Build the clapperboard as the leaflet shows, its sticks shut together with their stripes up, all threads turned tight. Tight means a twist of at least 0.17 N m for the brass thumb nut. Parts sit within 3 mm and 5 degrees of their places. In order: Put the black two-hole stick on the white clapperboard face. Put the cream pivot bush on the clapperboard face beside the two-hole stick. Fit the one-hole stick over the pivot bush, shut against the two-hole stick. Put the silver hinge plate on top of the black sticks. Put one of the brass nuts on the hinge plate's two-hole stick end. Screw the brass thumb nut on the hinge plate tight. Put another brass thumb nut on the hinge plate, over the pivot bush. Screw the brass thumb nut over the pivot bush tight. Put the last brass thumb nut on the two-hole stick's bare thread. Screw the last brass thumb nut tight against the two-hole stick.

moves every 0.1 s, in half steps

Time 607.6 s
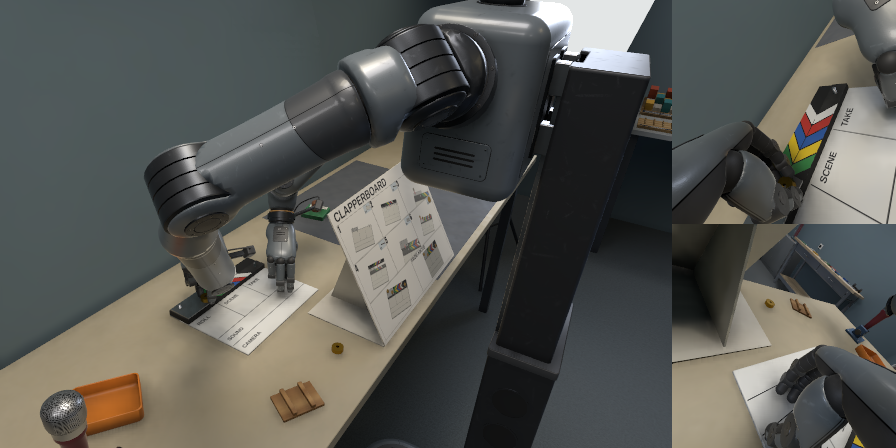C529 R477672490500600500502500400034t517522624i526572625m506572624r487540566e535566541 L435668470500600500543500410012t522468623i525440624m506438624r486457556e460563381

L494502499500530500500t490484494m500508497
L494502499500534500500
L491502496498532501500i500504499m500511495
Rt500499500 L485500495498520501500m500512494
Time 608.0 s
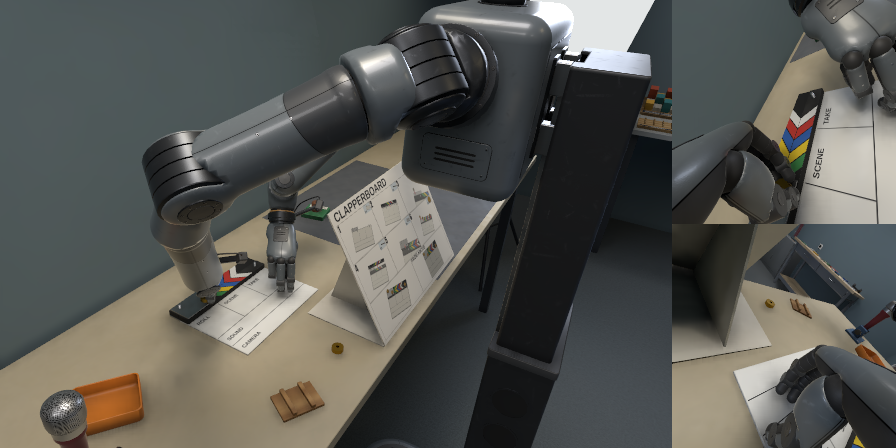C529 R477672490500600500502500400034t516522623i526572625m506572624r487540566e535567541 L436668470500600500521500402009t519466622i524445622m506436624r486457556e458560384

L483500496t493484494m500513494
hold
Lt492486494
Rt501499501 L485500498500502500500
L485500498500516500500t491488495i501500500
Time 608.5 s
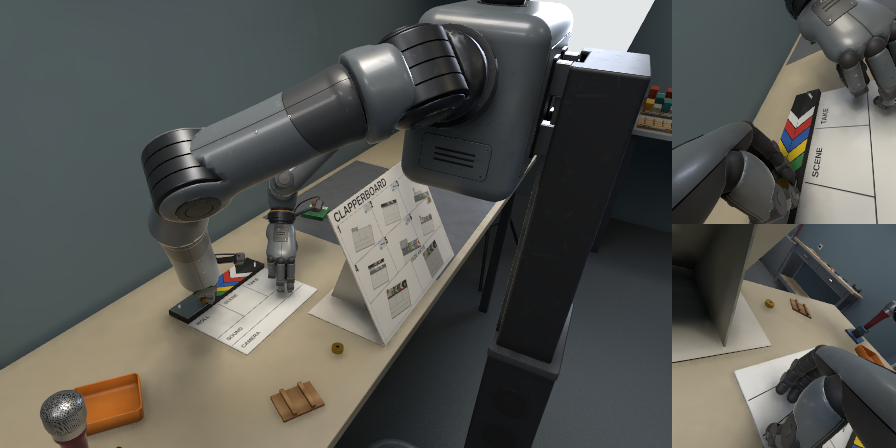C529 R477672490500600500502500400034t516522623i526572625m506572624r487540566e535567541 L436668470501600500519500402009t519466622i524445622m506436624r486457556e458560385

L485500498498530501500
L486500497498534501500
L486500497500530500500i500503499m500512495
Rt502498500 L487500499500518500500
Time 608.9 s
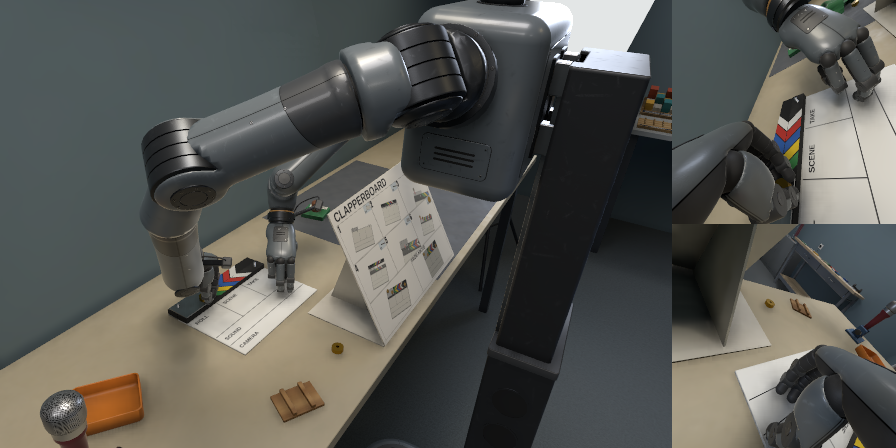C529 R477672490500600500502500400033t516523624i526572625m506572624r487540566e534566541 L436668470500600500498500400010t518466622i524445622m506435624r486457556e457558389

L490500499m500514494
hold
Rt503498501 Lt494485495
L490500499498504501500
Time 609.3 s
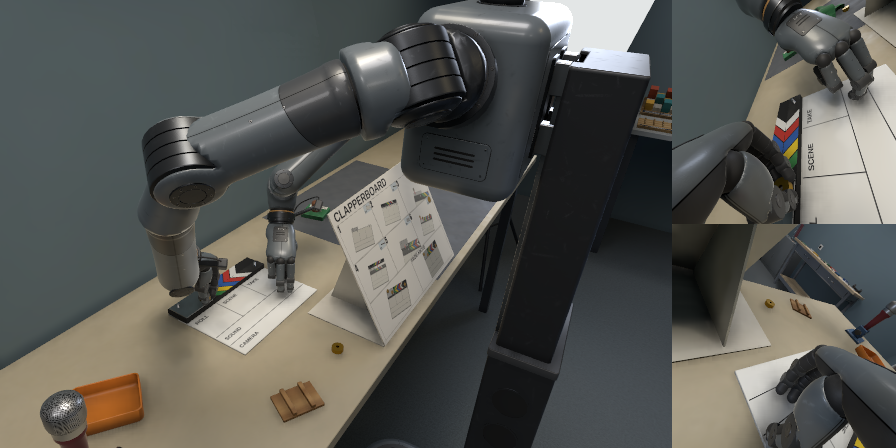C529 R477672490500600500502500400034t516522623i526572625m506572624r487540566e534567541 L436668470500600500495500400011t516467622i524444623m506435624r486457556e457558389

L490500499500518500500
L491502501500530500500
L491502501500534500500t495485494m500512495
Rt503498501 L491500501501532502500t495486495m500514494
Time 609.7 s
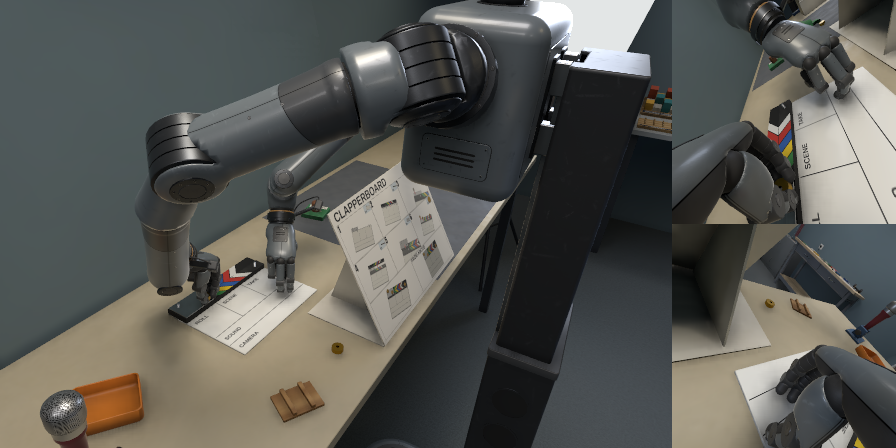C529 R477672490500600500502500400033t516522624i526572625m506572624r487540566e534567541 L436668470501600500477500403011t515467622i524445622m506435624r486457556e456558393

L488500500499520503500
Rt504497500
hold
hold
